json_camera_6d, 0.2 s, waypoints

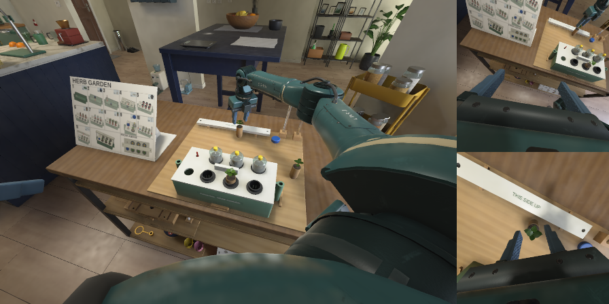R 52 -147 777, -6 61 79, 91 -28 29, 46. L -352 45 262, 13 3 99, 99 11 -13, 110. Base. Head -35 44. Camera 533, 0 -73 -69
{"right": {"position": [0.052, -0.147, 0.777], "rotation": [-0.399, -0.743, 0.538, 0.915, -0.283, 0.289], "gripper": 0.046}, "left": {"position": [-0.352, 0.045, 0.262], "rotation": [0.116, -0.993, 0.014, 0.985, 0.113, -0.130], "gripper": 0.110}, "base": [0.000, 0.000, 0.000], "head": [-0.613, 0.760]}

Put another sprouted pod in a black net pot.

{"right": {"position": [0.052, -0.132, 0.791], "rotation": [-0.406, -0.746, 0.528, 0.911, -0.285, 0.298], "gripper": 0.046}, "left": {"position": [-0.352, 0.045, 0.262], "rotation": [0.116, -0.993, 0.014, 0.985, 0.113, -0.130], "gripper": 0.110}, "base": [0.000, 0.000, 0.000], "head": [-0.612, 0.760]}
